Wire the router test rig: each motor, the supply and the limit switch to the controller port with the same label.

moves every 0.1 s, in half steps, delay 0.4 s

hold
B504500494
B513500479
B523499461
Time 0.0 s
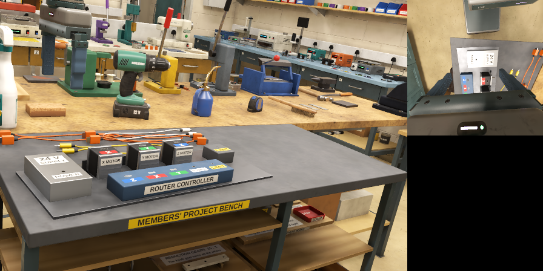C516 R437542448499600500433500575110e358469415

R504502500 B528499453
B524499461
B513500480
R496498500
hold
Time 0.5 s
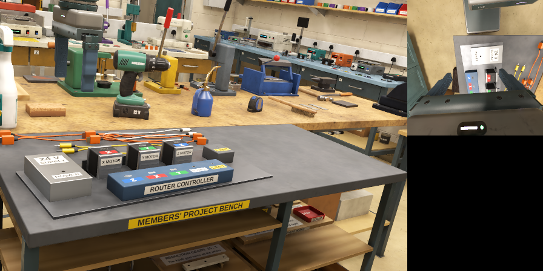C516 R448542445499600500441500581110e365469419

hold
hold
hold
R500500500
hold
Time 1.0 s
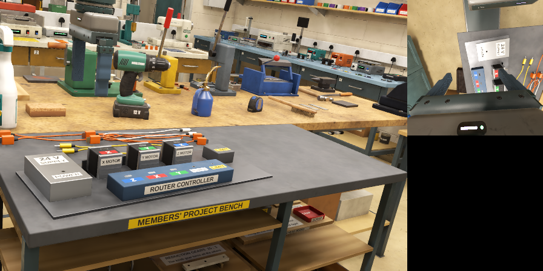C516 R451542443499600500444500583110e368469420

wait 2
R501500514500496500500
R501500530500492500500
R504502560500482500500
R505504586500472500460
R506508610500462500460
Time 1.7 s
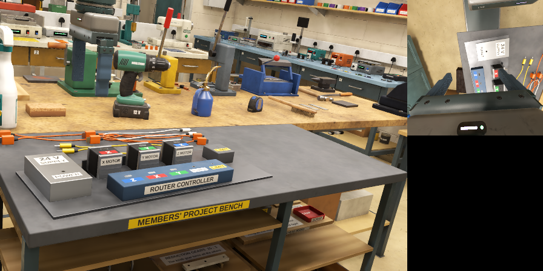C516 R451542443499600500443500582110e368469420

R507510624500454500460
R509512628500448500500
R509516630502446500500
R507518630502444498460
R507518628500442498460
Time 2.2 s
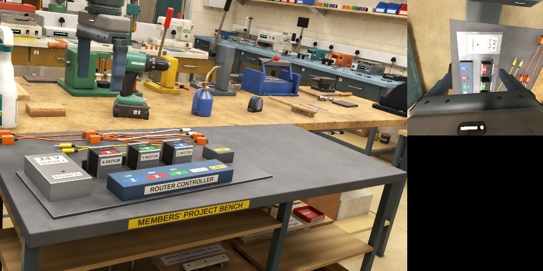C516 R453544465499600499425500566110e378470426

R507520628500440500462
R509524628502440500500
R507526626502440500500
R507528624500440500500
R507530622500444498500
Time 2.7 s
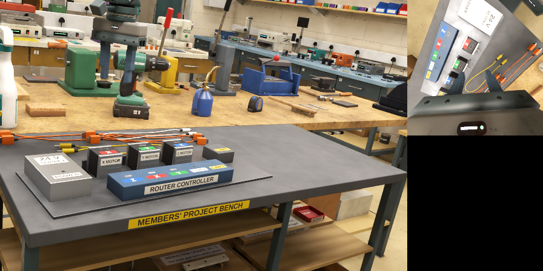C516 R455548500500600499402500518023e395476442

R507532614502448498500
R506528592502458500500
R505522570502470500500
R504514546502480500500
R501508526500490500500
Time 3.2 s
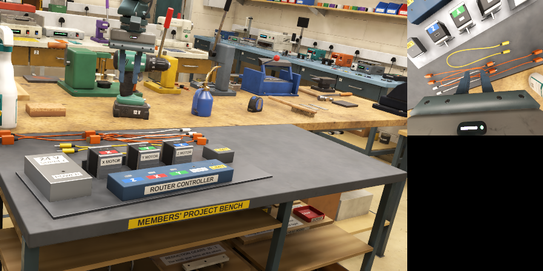C516 R456556534500600499407500463023e410491463

R500504510500496500500
hold
hold
hold
hold
